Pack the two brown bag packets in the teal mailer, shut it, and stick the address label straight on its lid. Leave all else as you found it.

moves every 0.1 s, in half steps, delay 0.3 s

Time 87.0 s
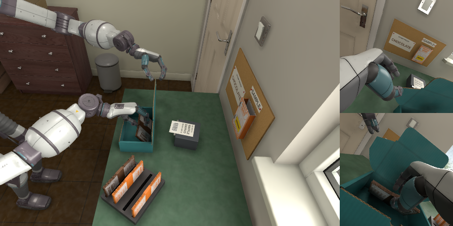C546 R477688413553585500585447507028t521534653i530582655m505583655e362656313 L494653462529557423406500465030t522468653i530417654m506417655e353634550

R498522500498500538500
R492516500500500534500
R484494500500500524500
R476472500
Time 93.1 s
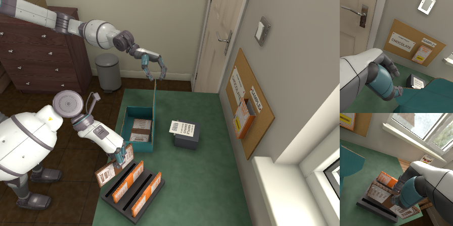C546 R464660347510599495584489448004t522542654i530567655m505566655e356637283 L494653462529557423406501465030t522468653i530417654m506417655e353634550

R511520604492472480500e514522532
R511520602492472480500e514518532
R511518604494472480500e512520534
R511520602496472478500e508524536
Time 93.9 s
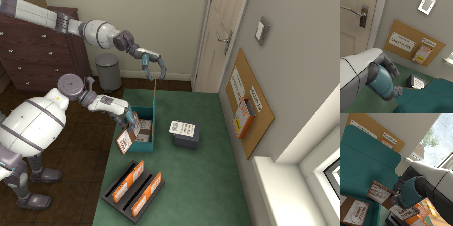C546 R469660386537593494591462482004t522542654i530566655m505566655e365642296 L494653462529558423406500465030t522468653i530417654m506417655e353634550

R509516582496476482500e508514530
R505514560498482488500e504512522
R504506530e502506512
R502504510500496498500e500502502
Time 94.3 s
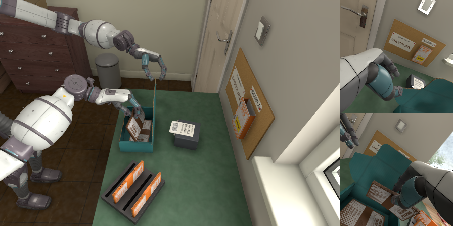C546 R472663407551586498586449502004t522542654i530566655m505566655e368646304 L494653462529558423406500465030t522468653i530417654m506417655e353634550

Re498500498
hold
hold
hold
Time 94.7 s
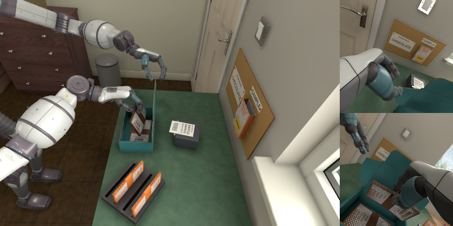C546 R473665413554584500584446508004t522542654i530566655m505566655e369647307 L494653462529557423406500465030t522468653i530417654m506417655e353634550

hold
R508518500
R516540500
R524560500e494514510
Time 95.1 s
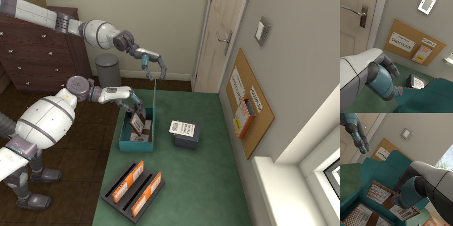C546 R473665412554584500584446508004t521542654i530566655m505566655e369647307 L494653462529557423406500465030t522468653i530417654m506417655e353634550

R526564500e494512510
R520558500e494512510
R512544500e492512508
R504530500e492508504
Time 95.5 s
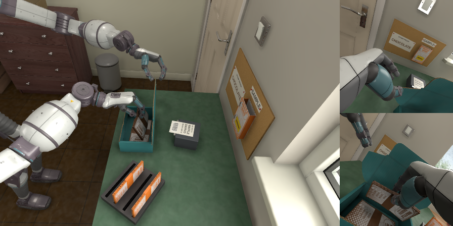C546 R477674412554584500584446508004t521542654i530566655m505566655e368649309 L494653462529557423406500465030t522468653i530417654m506417655e353634550

R502520500e494506504
Re498502502
R500506500
hold
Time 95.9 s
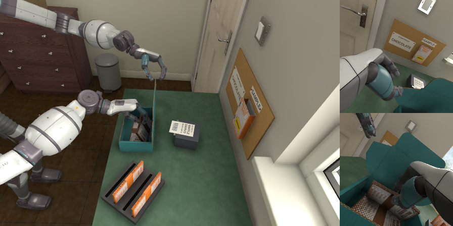C546 R479682412554584500584446508004t521542654i530566655m505566655e367652311 L494653462529557423406501465030t522468653i530417654m506417655e353634550

hold
R498502500t501513496i500494497m501496498
R494506500t500504498i500503499m500504499
R488512502t500494499i500514500m500514499
R484518502500500504500t500490500i500515500m500514499
R486522502500500514500i500513500m500512500
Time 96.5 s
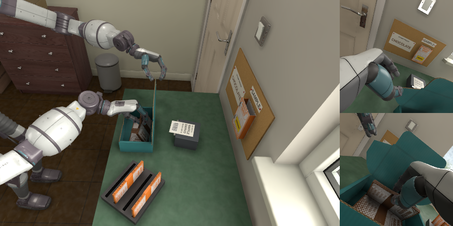C546 R479683412554584500584446508004t522542654i530566655m506567655e366652311 L494653462529557423406500465030t522468653i530417654m506417655e353634550

R492522500500500526500i500505500
R498522500500500534500m500502500e530476504
R498522500500500536500e536472506
R496520500500500536500
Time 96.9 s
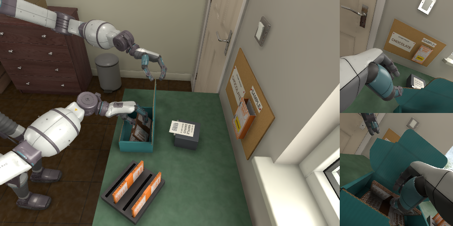C546 R476687413551586500586449508027t522534653i530582655m506581654e365653311 L494653462529557423406500465030t522468653i530417654m506417655e353634550

R490516500500500534500
R484488500500500522500
R478456500
R480422494502500496500e506480478
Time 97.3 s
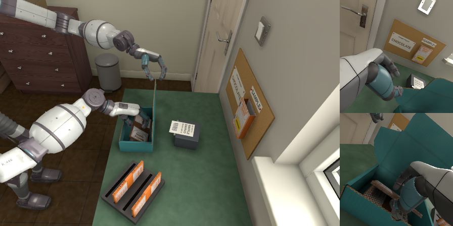C546 R474692413529596500596471508030t522533653i530583655m506584654e371648312 L494653462529558423406500465030t522468653i530417654m506417655e353634550

R486406484506502492500e504476468
R496412460516506494500e485478448
R501434434528508496500e461484430
R505452414536510498500e445486417
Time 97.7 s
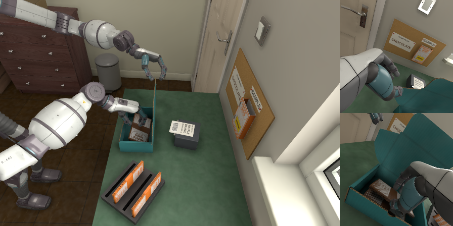C546 R470685413521598501598479508030t522533653i530583655m506584654e373646310 L494653462529557423406500465030t522468653i530417654m506417655e353634550

R503464410538510500500e437486417
R503466412538510502500
R505466414538510500500
R505470414538510500500
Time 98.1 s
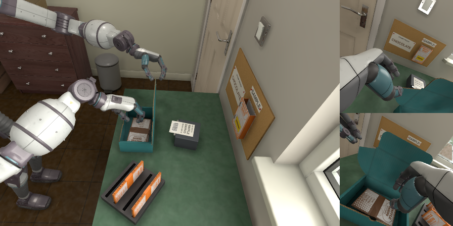C546 R470670402525596516597475499030t522533653i530583655m506584654e367642297 L494653462529557423406500465030t522468653i530417654m506417655e353634550

R505472414538510500500e435478435
R505470414540510500500e439472439
R509470418538510500500
R521476426538510502500
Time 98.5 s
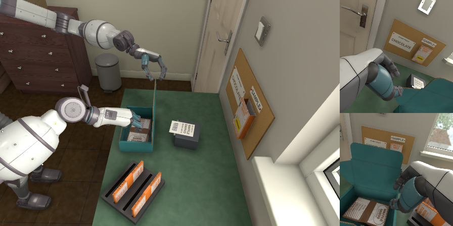C546 R471662385526588539596478485030t522533653i530583655m506584654e353639282 L494653462529557423406500465030t522468653i530417654m506417655e353634550

R541480438538508504500
R570490459538506508500
R590496477534506510500
R586500491526504510500
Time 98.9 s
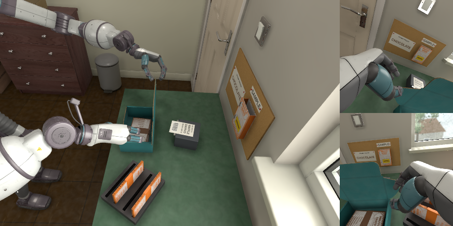C546 R473656369530575560595484473030t522533653i530583655m506584654e342633271 L494653462529557423406501465030t522468653i530417654m506417655e353634550

R566502497518502506500e544496524
R534500500508502502500e526496512
hold
R498500500500502500500
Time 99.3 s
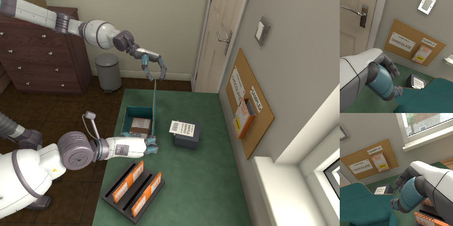C546 R489654363528560575595497467030t522533653i530583655m506584654e349632274 L494653462529558423406500465030t522468653i530417654m506417655e353634550

R500500500
R502504504 L500502498
R500510516 L500510486
R498518530 L500518470
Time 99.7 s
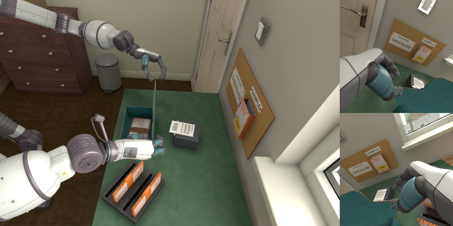C546 R493653363528557577594500467030t522533653i530583655m506584654e352632276 L494653462529557423406500465030t522468653i530417654m506417655e353634550

R498526544 L500526452
R501530552 L501530446
R500526548 L502528450e510526466
R500520536 L502522464
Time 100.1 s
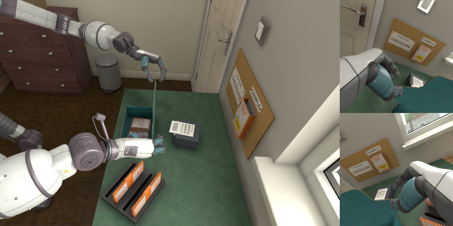C546 R493655366528557577594500466030t522533653i530583655m506584654e353634278 L494655459528557423406500465030t522468653i530417654m506417655e354636548

R500508520 L500510482
hold
hold
hold
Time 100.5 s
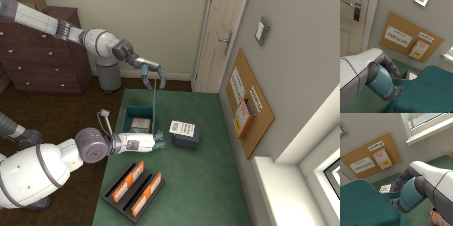C546 R493660376528557577594500466030t522533653i530583655m506584654e354640284 L494660450529557423406501465030t522468653i530417654m506417655e356641542

Rt500503500i500498500m500499500 Li500501500m500502500
Rt500506500i500495500m500496500 Lt500496500i500504500m500505500
Rt500506500i500495500 Lm500505500
Rt500505500i500495500m500496500 Li500504500m500505500
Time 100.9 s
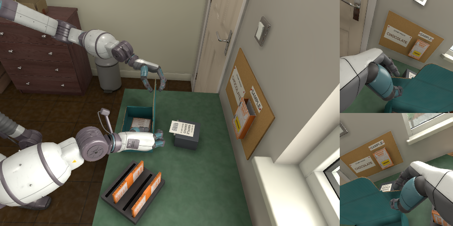C546 R493661377528557577594500466030t522533653i530583655m506584654e354640285 L494661449529557423406501465030t522468653i530417654m506417655e356642541

Rt500505500i500495500m500496500 Lt500497500i500504500m500505500
Rt500505500i500495500m500496501 Li500504500m500505500
Rt500505500i500495500m500496500 Lt500497500i500504500m500505500
Rt500505500i500494500m500495500 Lt499497500i500504500m500505500
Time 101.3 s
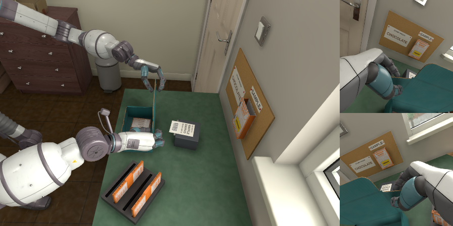C546 R493661377528557577594500466019t522539653i530578655m506579654e354640285 L494661449529557423406500465022t522464653i530421654m506422655e356642541

Rt499505500i500494500m500495500 Lt499497500i500504500m500505500
Rt499505500i500494500m500495500 Lt500497500i500505500m500505499
Rt500501500i500498500m500499500 Lt500496500i500505500m500506499
Rt500504498i500498499m500499499 Li500505500m500504500
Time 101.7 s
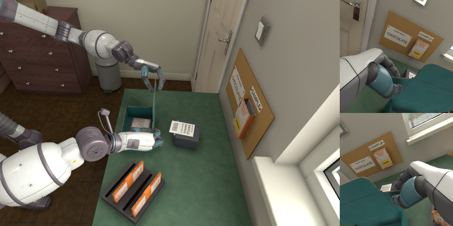C546 R493661377528557577594500466007t522545654i530571655m506574654e354640285 L494661449529557423406501465013t522461653i530426654m506429655e356642541

R500502500t501508497i500496498m500498498 Lt500501500i500505500m500499500
Rt501510496i500495497m501497498 Lt500498499i500501499m500501499
Rt501509497 Lt501494498i500502498m500502498
Ri500495498m500496499 Lt501491498i500503498m500504499
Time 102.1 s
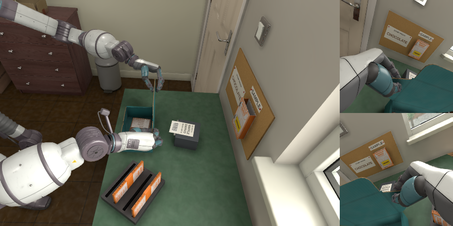C546 R493661377528557577594500466002t521547654i530567655m505572655e354640285 L494661449529557423406501465005t521458653i530432655m506433655e356642541

R498500500 L498500500500498502500
R492500502500508500500 L492500498500490502500m500504498
R484502504500518500500 L484502496500482500500t500493498m500505498
R476502508500530500500 L476502492500472500500i500502500
